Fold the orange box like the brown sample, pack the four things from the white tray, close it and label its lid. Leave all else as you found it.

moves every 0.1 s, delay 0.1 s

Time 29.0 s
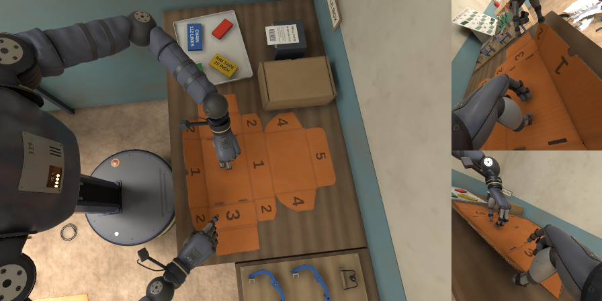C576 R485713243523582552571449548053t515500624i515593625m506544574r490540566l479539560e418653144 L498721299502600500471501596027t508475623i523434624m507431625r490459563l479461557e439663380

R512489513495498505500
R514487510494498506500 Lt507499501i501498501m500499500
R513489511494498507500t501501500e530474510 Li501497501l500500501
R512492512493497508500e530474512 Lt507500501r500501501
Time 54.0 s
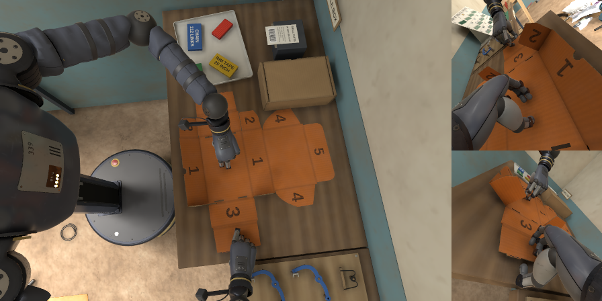C576 R509724226503598521510479597027t516518606i516577607m506544574r490540566l478539559e444655159 L497721299501600501471499596032t508481624i523435624m506433625r490458559l478459554e440663380

R502502503 Lt507491500i500497501r500500501l501500501
R501503508 Lt507492500m500498501r500500502
R501504513 Li500496501l501501502
R500504514 Lt507493500r500501502l500501502
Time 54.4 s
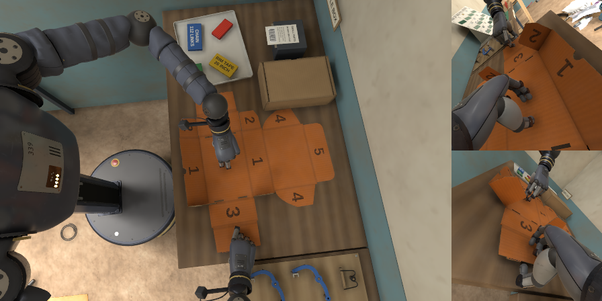C576 R509725228503598521510479597027t516518606i516577607m506544574r490540566l478539559e444656159 L497721299501600501471499596033t508481624i523435624m506432625r490458560l479460554e440663380

R500501512503500501500 Lr500501502l500501502
R501497508509500500500 Lr500501502l500500502
R502492504513500499500 Lt507492500
R502489501514500499500 Lt507491500i500497501
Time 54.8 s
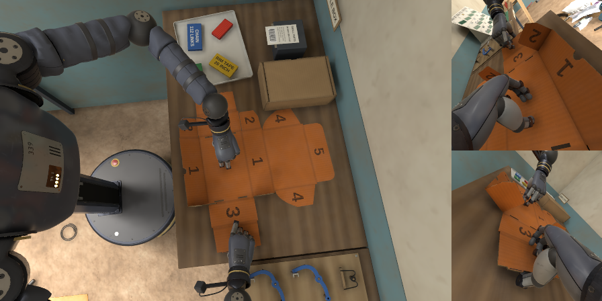C576 R508723233503595531509469595027t516518606i516577607m506544574r490540566l478539559e443658160 L497721299501600501471499596033t508481624i523435624m506432625r490460563l479460557e440663380

R502485502513500499500 Lt507490500m501500500r500499499l500500499
R502482503510500499500t500499500
R501480506506500500500 Lr500499498l500500498
R501478509503500500500 Lt507491500m499500500
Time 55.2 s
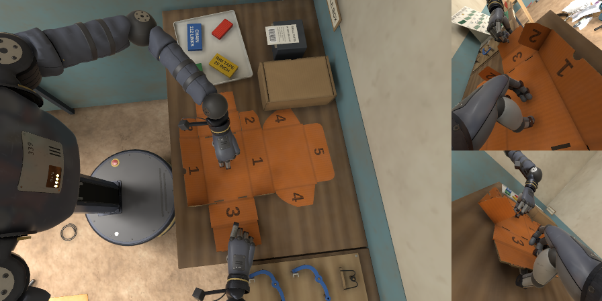C576 R508716235505590544509456589028t516517606i516577607m506544574r490540566l478539559e441660159 L497721299501600501471499596033t508481624i523435624m507432625r490459562l478460556e440663380

R501476512e502487496
R500476515498500501500 Lt507492500m499499500r500500501l501500500
R500477519495500501500 Ll501500501
R499479524493500501500t500501500 Lr500501501
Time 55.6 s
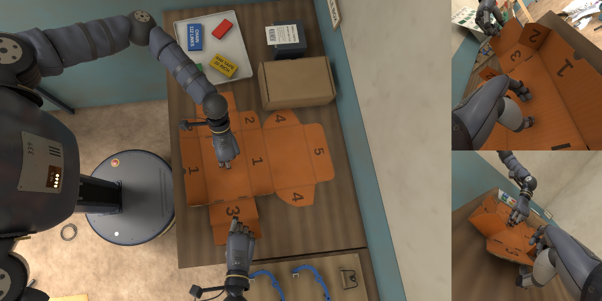C576 R507705240505590544509456589028t516517607i516577607m506544574r490540566l478539559e441655157 L497721299501600501471499596033t508481624i523435624m506432625r490459561l479460555e440663380

R499480527492500501500 Ll500500501
R499481529491500502500 Lt507491500
R498485530490500502500 Lm500501500
R498489533489500501500 Lr500500499l500500499
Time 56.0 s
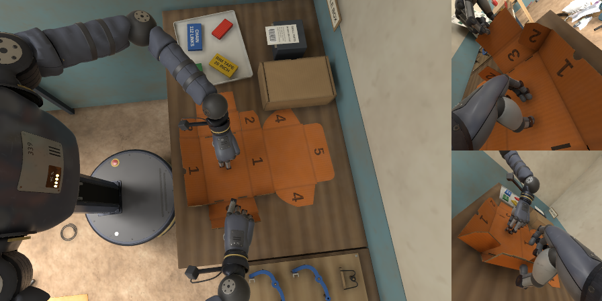C576 R505696251503595532509468594028t516517607i516577607m506544574r490540566l478539559e447649159 L497721299501600501471499596033t508481624i523435624m506431625r490459562l479460556e440663380

R498493533488500501500e525480520
R498496533489500502500
R498498531492501502500 Lm500499500
R498500530494501501500
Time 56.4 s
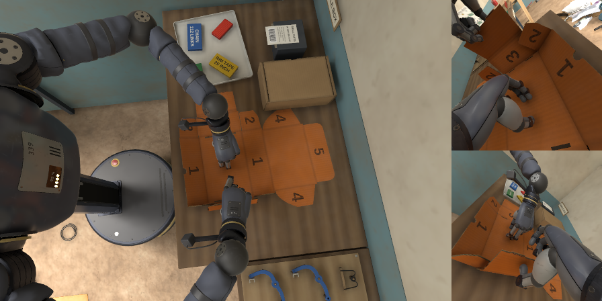C576 R503693264502599516509484598028t516517607i516577607m506544574r490540566l478539559e456642167 L497721299501600501471499596033t508481624i523435624m506432625r490459561l478460555e440663380

R499496522 Lt507492500r499500501l500500501
R501487511t500501499
R503479501499500500500 Lt507491500
R504476496t499501499e499487497 Lm500501500
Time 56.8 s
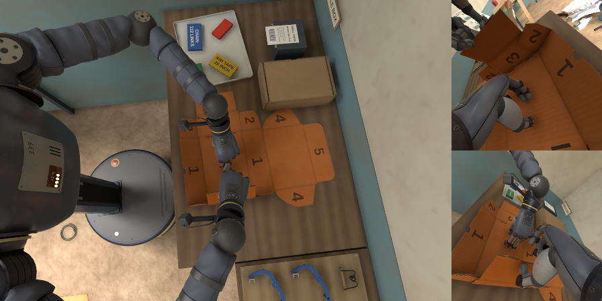C576 R502689272502599512510488599027t516518606i516577607m506544574r490540566l478539559e462639174 L497721299501600501471499596033t508481624i523435624m506431625r490459562l478460556e440663380

R504482495500500501500t499500500e498489496 Lr500499499l501500499
Rt500499500
R503501499
Lm500499500
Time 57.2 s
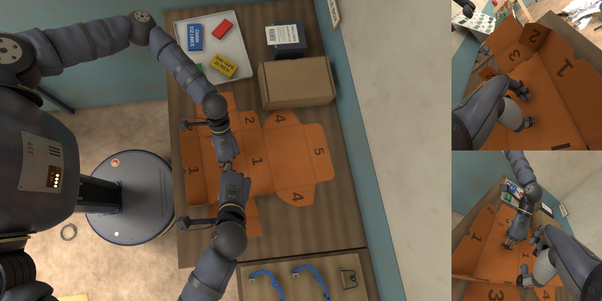C576 R502682270502599512510488599027t516518606i516577607m506544574r490540566l478539559e461634173 L497721299501600501471499596033t508481624i523435624m506432625r490459561l479460555e440663380

Lt507492500
Lr500500501l500500501
hold
R504501500 Lt507491500
Lm500501500
Lr500500499l501500499
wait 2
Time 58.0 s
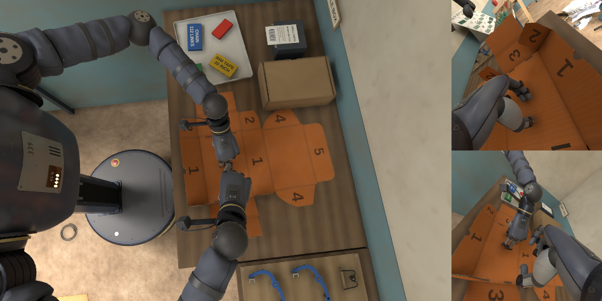C576 R502682270502599512510488599027t516518606i516577607m506544574r490540566l478539559e461635173 L497721299501600501471499596033t508481624i523435624m506432625r490459561l479460556e440663380

Rt500499501i500501502
Rt501495508i500507510m499501511
Rt502486516i502518517m499514535
Rt498477516i504524514m499537547
Rt499476508i506519506m501557537
Rt499485502i504507501m501543517
